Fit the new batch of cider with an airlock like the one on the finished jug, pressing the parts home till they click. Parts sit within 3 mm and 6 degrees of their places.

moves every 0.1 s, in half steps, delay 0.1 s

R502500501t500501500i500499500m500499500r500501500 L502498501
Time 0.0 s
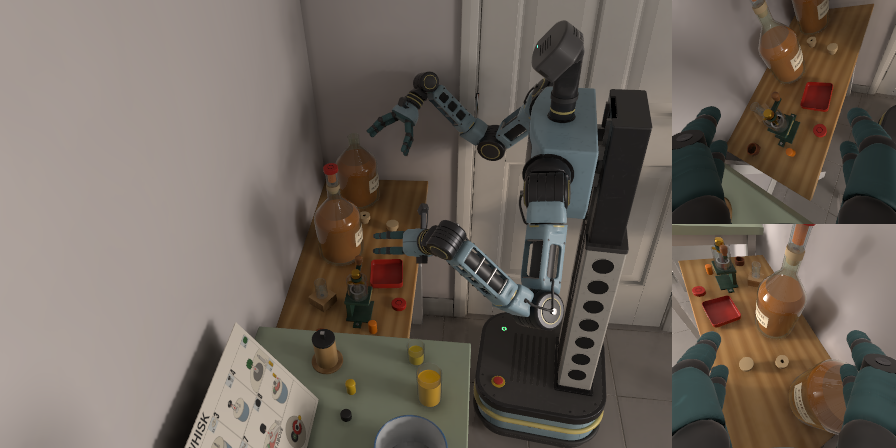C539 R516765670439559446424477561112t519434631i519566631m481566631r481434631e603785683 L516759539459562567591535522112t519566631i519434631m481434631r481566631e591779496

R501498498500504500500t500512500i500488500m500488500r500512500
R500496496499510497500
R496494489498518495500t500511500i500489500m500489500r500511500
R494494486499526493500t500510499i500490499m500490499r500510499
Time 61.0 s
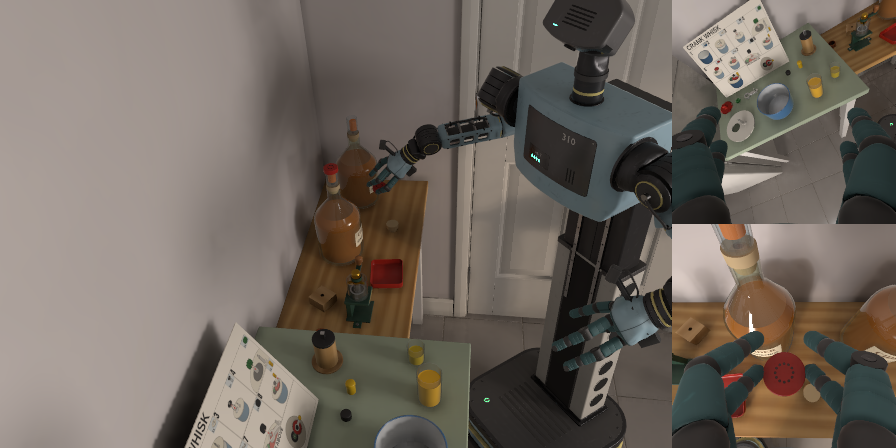C539 R502775638429569515522501598035t519474631i519526631m481528631r481473631e617730632 L581714422424562519549535580112t519566631i519434631m481434631r481566631e664734445

R489432610502528501500e479512503
R489430610502528501500e471518504
R488430612500530500500m500489498r500511498e463514511
R488432612500530500500e460504523
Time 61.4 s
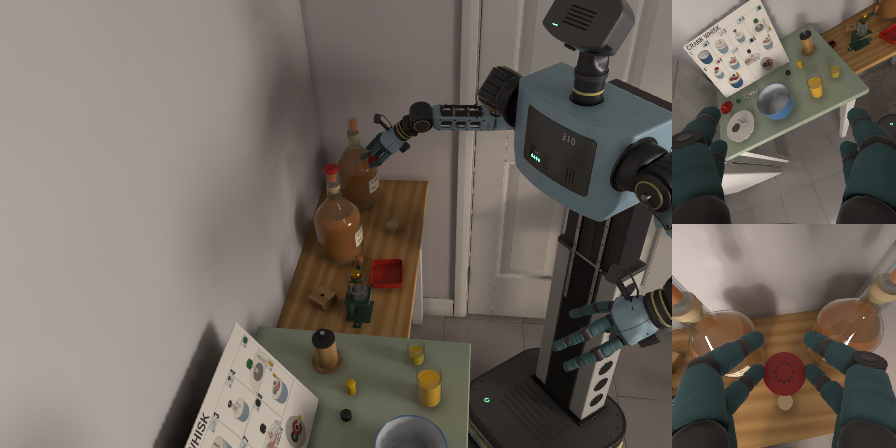C539 R501764654432569525535500594035t519474631i519526631m481528631r481473632e615731633 L581714422424562519549535580112t519566631i519434631m481434631r481566631e665734445

R487432611500530500500r500511497e456494532
R487432611502528501500m500488498e454488536
R487434609502528501500e451486537
R489438601502528501500m500488497r500511497e451484537
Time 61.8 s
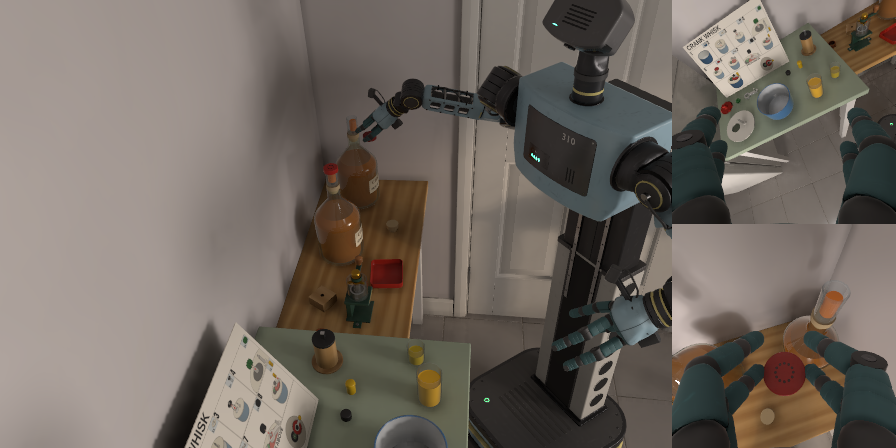C539 R498751676437569537551501586035t519474631i519526631m481528632r481473632e606730639 L581714422424562519549535580112t519566631i519434631m481434631r481566631e665734445

R491448584502524501500
R494458564502518501500m500487497r500512497
R497474539
R500488518502506501500
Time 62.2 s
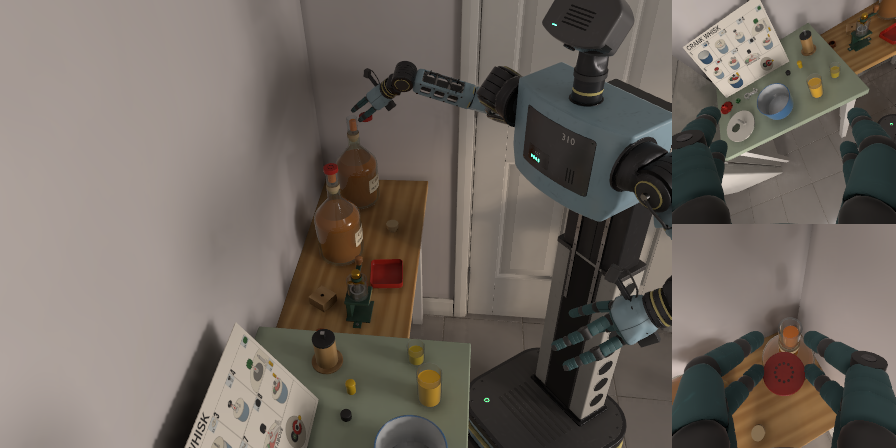C539 R497744688442569544561501579035t519474631i519526631m481527631r481473631e600728643 L581714422424562519549535580112t519566631i519434631m481434631r481566631e664734445

R500496504
Rr500513496
Rm500487496
Rm500486496
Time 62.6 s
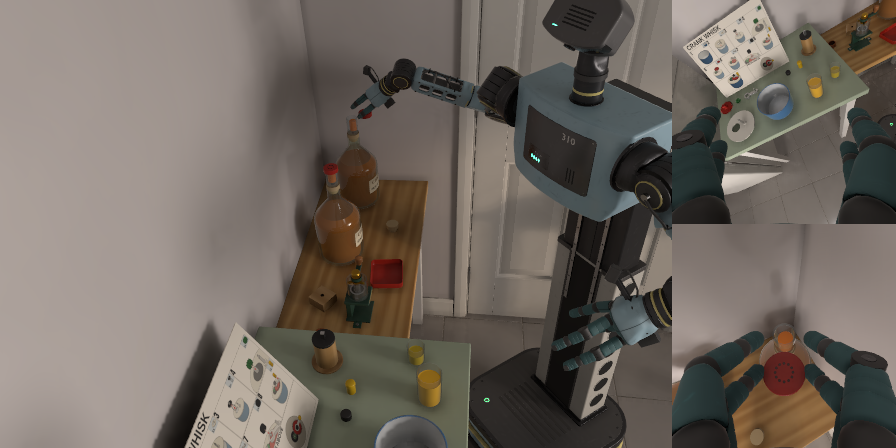C539 R497743689442568545562500579035t519474631i519526631m481527631r481473631e599728643 L581714422424562519549535580112t519566631i519434631m481434631r481566631e664734445

hold
R498500504
R484500515r500514496
R467502526501500498500
R453506537m500486496
